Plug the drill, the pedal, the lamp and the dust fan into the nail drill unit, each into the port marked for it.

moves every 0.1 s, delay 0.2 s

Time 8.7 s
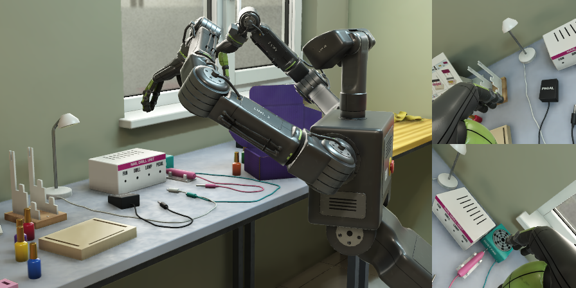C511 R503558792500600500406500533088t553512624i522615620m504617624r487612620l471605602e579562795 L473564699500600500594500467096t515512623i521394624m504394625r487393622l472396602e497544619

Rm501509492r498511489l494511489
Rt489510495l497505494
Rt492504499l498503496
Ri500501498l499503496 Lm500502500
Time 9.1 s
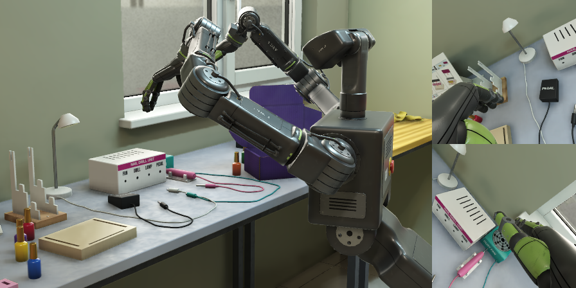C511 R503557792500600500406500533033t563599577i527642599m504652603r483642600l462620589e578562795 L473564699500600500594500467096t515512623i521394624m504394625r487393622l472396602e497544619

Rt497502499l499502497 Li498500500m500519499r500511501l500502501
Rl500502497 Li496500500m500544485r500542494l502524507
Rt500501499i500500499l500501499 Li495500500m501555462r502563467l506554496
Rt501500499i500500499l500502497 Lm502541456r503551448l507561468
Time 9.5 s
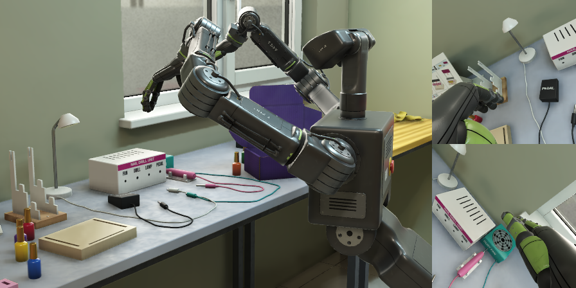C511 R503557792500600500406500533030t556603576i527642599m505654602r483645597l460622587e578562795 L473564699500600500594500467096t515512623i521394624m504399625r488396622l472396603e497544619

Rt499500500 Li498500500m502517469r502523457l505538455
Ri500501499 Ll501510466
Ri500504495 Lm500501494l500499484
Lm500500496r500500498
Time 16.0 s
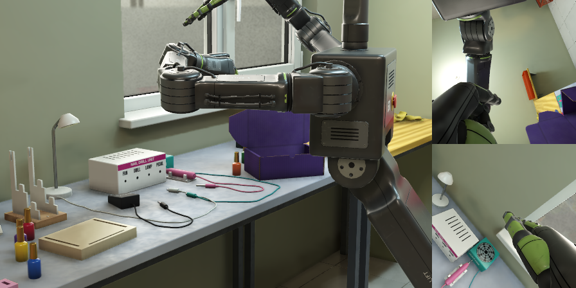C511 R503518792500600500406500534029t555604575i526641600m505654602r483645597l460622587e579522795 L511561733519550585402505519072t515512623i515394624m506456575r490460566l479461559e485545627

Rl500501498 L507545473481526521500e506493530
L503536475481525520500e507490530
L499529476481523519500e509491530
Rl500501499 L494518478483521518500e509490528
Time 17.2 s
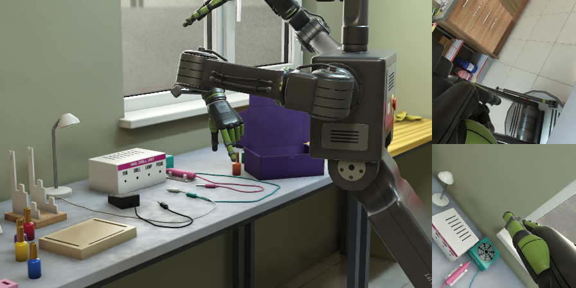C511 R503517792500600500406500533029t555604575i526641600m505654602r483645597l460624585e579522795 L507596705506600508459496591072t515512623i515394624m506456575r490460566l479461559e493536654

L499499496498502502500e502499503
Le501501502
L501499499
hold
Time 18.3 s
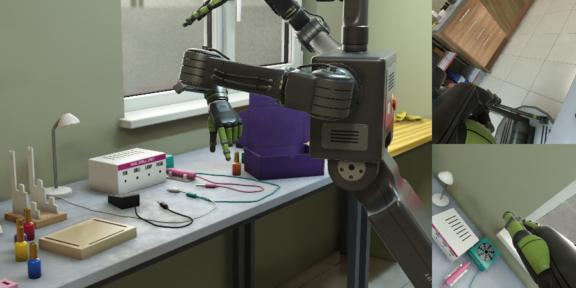C511 R503517792500600500406500533029t555604575i526641600m505654602r483645597l460624585e579522795 L505595703500600500464500593072t515512623i515394624m506456575r490460566l479461559e494536656

hold
B503500495
B510498484
B519497470
B528495457
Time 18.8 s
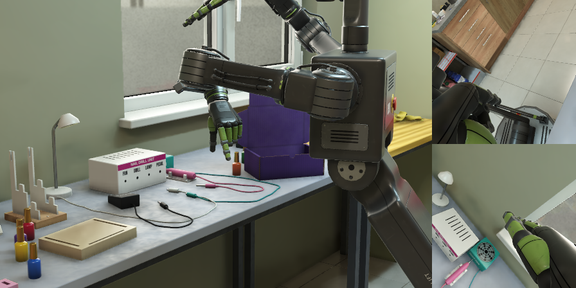C511 R503517792500600500406500534029t555604575i526641600m505654602r483645597l460624585e579522796 L505595703500600500465500594072t515512623i515394624m506456575r490460566l479461559e494535656

Ri500500499 B536494447
B542492438
B545491431
Ri501504495 B546490428
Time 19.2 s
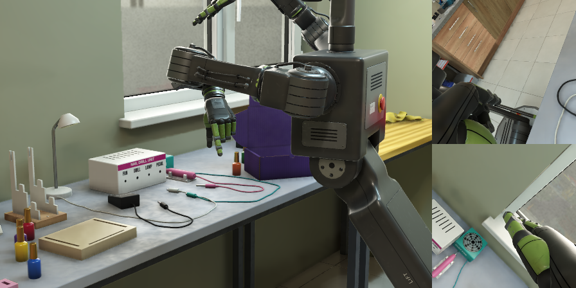C511 R509517808500600500411500545029t555604575i526641600m505654602r483645597l460624585e585522802 L500595720500600500476500597072t515512623i515394624m506456575r490460566l479461559e483536675

B547490427
B546490429
Ri500503496 B542491435
Ri500503496 B537493443
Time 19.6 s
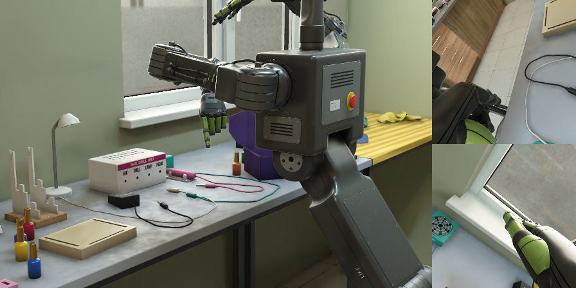C511 R524517834500600500423500563028t555604575i527640601m505654602r483645597l460624585e597522812 L496595750500600500498500600072t515512623i515394624m506456575r490460566l479461559e470536710

B530495454
B522496466
B513497479
B505499491
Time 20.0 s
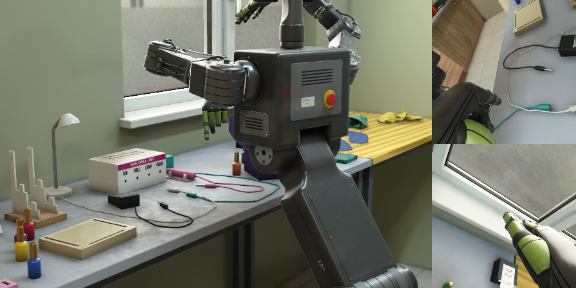C511 R540518854500600500435500576028t555604575i526641601m505654602r483645597l460624585e608522818 L498595775500600499516501599072t515512623i515394624m506456575r490460566l479461559e465535739

hold
hold
hold
hold
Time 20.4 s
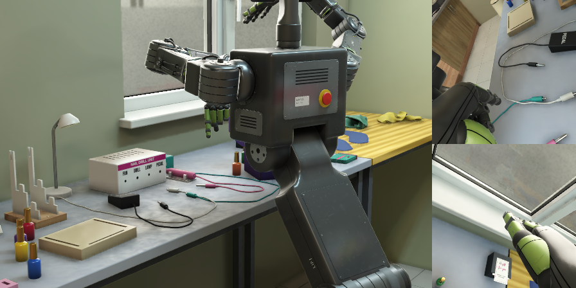C511 R545517856499600500438500579028t555604575i526641601m505654602r483645597l460624585e611522819 L499595780500600500520500598072t515512623i515394624m506456575r490460566l479461559e464535746

hold
hold
hold
hold
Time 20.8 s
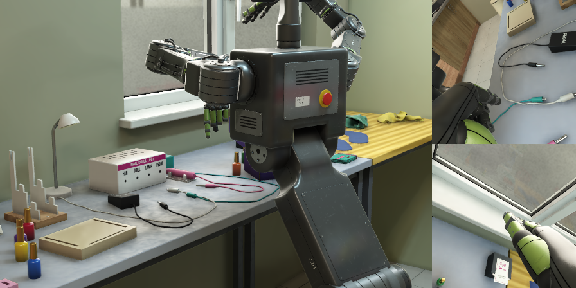C511 R544517857500600500438500579028t555604575i526641601m505654602r483645597l460624585e610522819 L499595780500600500520500598072t515512623i515394624m506456575r490460566l479461559e465536746

hold
R494502497497503502500 L500507498t500494502i500506502
R487505496493506504500 L500516498t500488501i500511501e500515502
R478509494488510507500 L501527498i500512501e499528502
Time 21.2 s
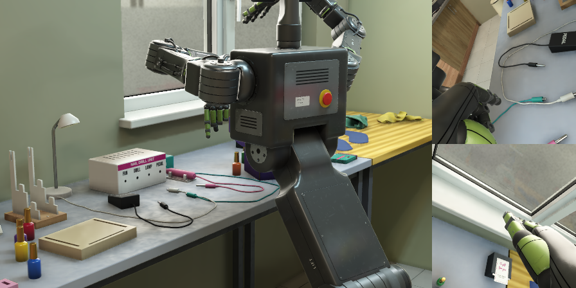C511 R544517856499600500439500579028t555604575i526641601m505654602r483645597l460624585e610522819 L499595780500600500520500598072t515512623i515395624m506456575r490460566l479461559e465536746

R471513491484514509500 L501535497500499500500t500489499i500511496e500531502
R465516489479519511500 L501541497501498500500t500491495i500512489e501536500
R463519488475523512500 L502543497t500489488i500513483e504536501
R462518488474525511500 L501539497t501489484i501511487e505530500
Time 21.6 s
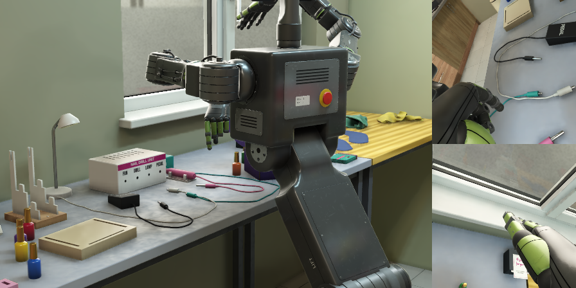C511 R535521854489598484450509586028t555604575i526641601m505654602r483645597l460624585e606523820 L499607780500600500519500598052t515499624i515409625m506456575r490460566l479461559e464545747

R464519488474526509500 L501533498t501490487i501510493e505531498
R466515489474527507500 L501522499501499500500t501488493i501510498
R468517490474528505500 L500515498t501490497i501506499
R470517492475528504500 L500506498t501490499i501505500
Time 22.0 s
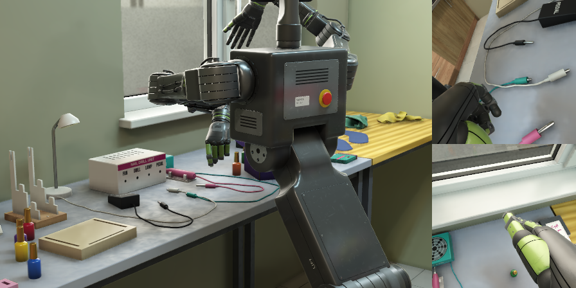C511 R518529848463582457479538590028t555604575i526641600m505654602r483645597l460624585e598527823 L500624779500600500518500598029t517485609i516425608m506456575r490460566l479461559e465560746

R472518493475528502500 L500501498t499501499i500502499m500500499
R475518493475529501500 Lt499497498i501508497m500500497r500499498l500500498
R476518494475529500500 Lt500500501i500502500m500501500r500499500l500500501
R478518495476529498500 L500499499t501498500m500500501r500500501l500500501
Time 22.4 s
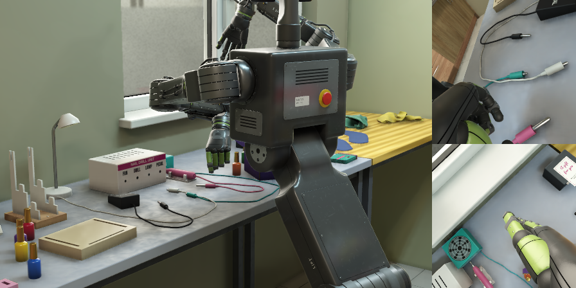C511 R504537845439561449511570570028t555604575i526641600m505654602r483645597l460624585e590531824 L500628779500600501517500599015t517474606i517433607m506456575r490460566l479461559e466563746

R479519495476530497500 Lt501499500i500501501m500500501r500500501l500500501
R481520495476530496500 Lt501491497i502508497m500500498r500500498l500500498
R483519495477529495500 Lt500498500i500502500m499500500r500500499l501500500
R485519496477529494500 Li499497501m500500501r500500501l500500501
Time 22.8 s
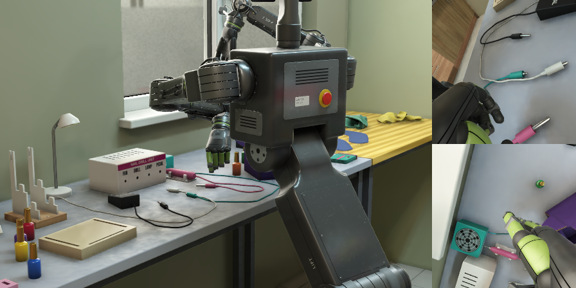C511 R493545843419545462536589528028t555604575i526641600m505654602r483645597l460624585e583536824 L500628779500600501517499599012t517473606i518435607m506457574r490460566l479461560e466563746

R486520495477529493500
R487521495477530492500 Lt500502501r500500501
R489521495478530491500
R490520495478529490500
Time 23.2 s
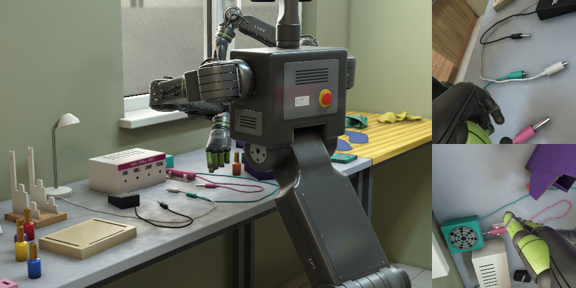C511 R485555843411544487546584471029t555604575i526641600m505654602r483645597l460624585e577541824 L500628779500600501517499599010t517471606i518435607m506457574r490460566l478461560e466563746

R491520494478529490500
R492520493478529489500
R493519493479529489500
R493518491479529488500
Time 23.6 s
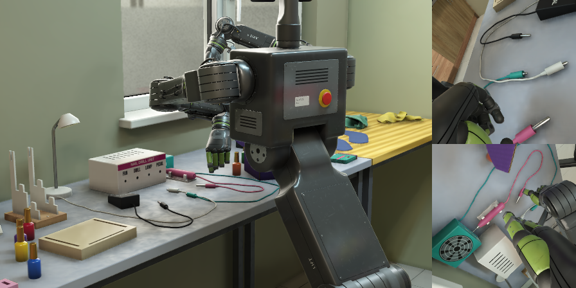C511 R481564842417555507536564432029t555604575i526641600m505654602r483645597l460624585e573543823 L500628779500600501517499599011t517472606i517435608m506457574r490460566l478461560e466563746

R494517491479529488500
R493516491479529488500
R494517491479528487500
R494516490479528487500
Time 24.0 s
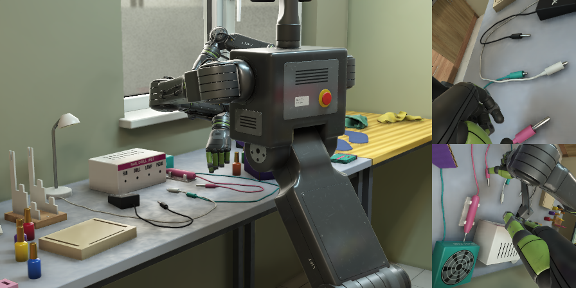C511 R478574839435573520508532406029t555604575i527641600m505654602r483645597l460624585e570546823 L500628779500600501517499599011t517472606i517435608m506457574r490460566l478461560e466563746

R493514489479529487500
R493513489479529487500
R493512489479529487500
R492511489479528487500
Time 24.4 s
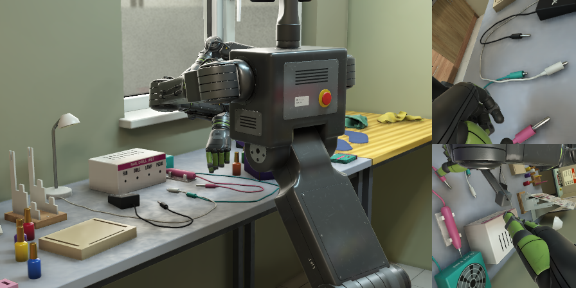C511 R476582836460590516469503405029t555604575i527641600m505654602r483645597l460624585e566549821 L500628779500600501517499599011t517472606i517435608m506457574r490460566l478461560e466563746

R491509490480527487500
R492508491482525488500
R492506492485521490500
R494503494489515493500
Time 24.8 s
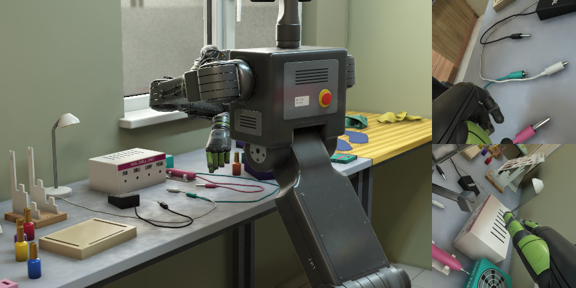C511 R474587831483599498431487429029t555604575i527641600m505654602r483645597l460624585e563552820 L500628779500600501517499599011t517472606i517435608m506457574r490460566l478461560e466563746

R496501495493510496500
R499500497496505498500
R500499498
hold
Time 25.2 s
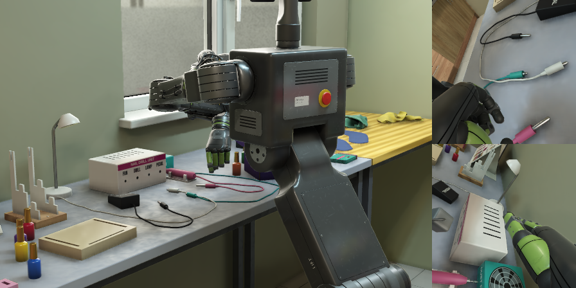C511 R471590829492598483415485450029t555604575i527641600m505654602r483645597l460624585e561553820 L500628779500600501517499599011t517472606i517435608m506457574r490460566l478461560e466563746

hold
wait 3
R500498497
hold
R501498497
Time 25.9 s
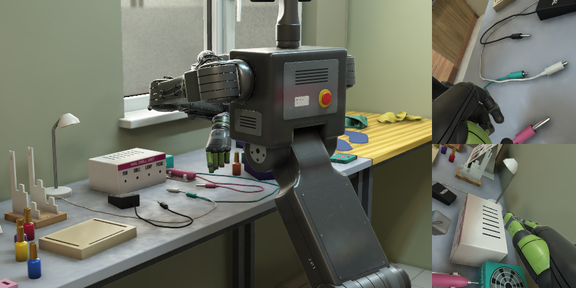C511 R471590828492598482414485451029t555604575i527641600m505654602r483645597l460624585e561553819 L500628779500600501517499599011t517472606i517435608m506457574r490460566l478461560e466563746

R501498498
hold
hold
L499505498
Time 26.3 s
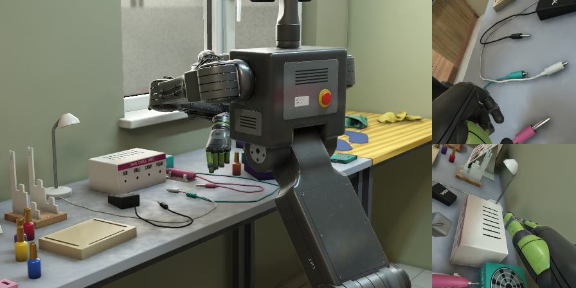C511 R471589828492598482414485451029t555604575i527641600m505654602r483645597l460624585e562553820 L500628779500600501517499599011t517472606i517435608m506457574r490460566l478461560e466563746

L499512498
L499518499e505515499
Ri500500499 L500521499e506521497
L500519498500499500500e506517498
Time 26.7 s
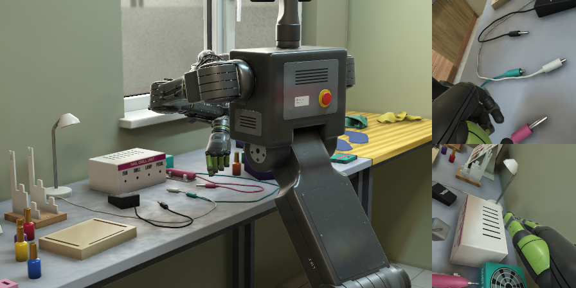C511 R471589828492598482414485451029t555604575i527641600m505654602r483645597l460624585e562553820 L499634779500600500517500599011t517472606i517435608m506457574r490460566l478461560e467566745

L500516498e506512499
Ri500504495 L500512499500500500500
L500508498
L499503498
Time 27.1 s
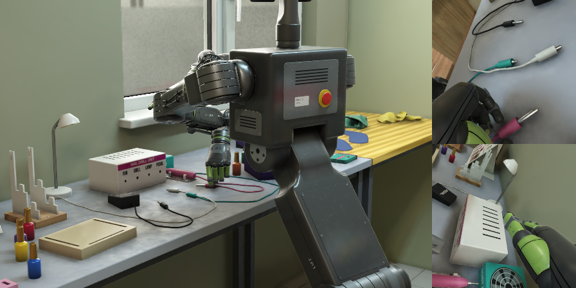C511 R471589828492598482414485451028t555604575i526639602m505654602r483645597l460624585e562553820 L500641779500600500516500599011t517472606i517435608m506457574r490460566l478461560e469571745

hold
L500500499i500499501
hold
Lt500497500i500503501
Lt500495500i500504501
Li500504500
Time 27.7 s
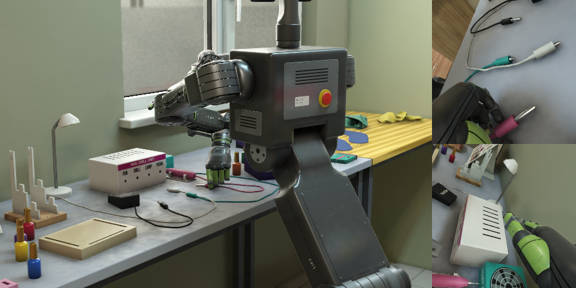C511 R471589828492598482414485451028t555604575i526641601m505654602r483645597l460624585e562553820 L500642779500600500516500599010t517471606i518435607m506457574r490460566l478461560e470572745

Li500505500
Lt500498500
Lt500499500i500502500
Lt500500499m500500499r500500499l501500499
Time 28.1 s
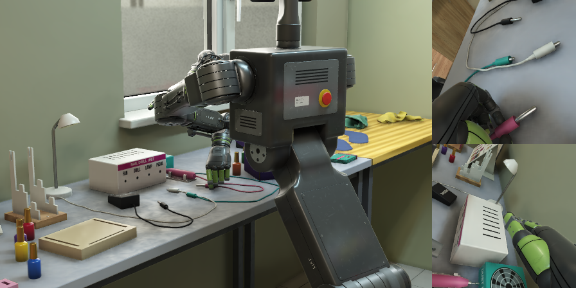C511 R471589828492598482414485451028t555604575i526641601m505654602r483645597l460624585e562553820 L500642779500600500516500599004t517467606i518440607m506457574r490460566l478461560e470572745

L500500499t501497498i501504498m500500497r500500497l501500497
L500499499t501495497i501506497
Lm500500497r500500497l501500497
Lt500493497i501507497m500500497r500500497l501500497
